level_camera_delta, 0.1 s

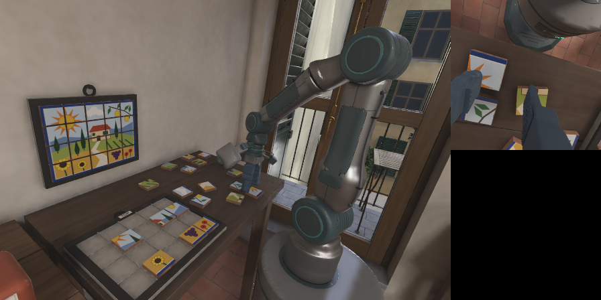R 121 420 749, -6 99 -8, -56 -10 -83, 61. Base. Camera 1332, 4 35 94, 99 -10 0

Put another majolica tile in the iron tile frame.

R522506523502501499500 B500500500
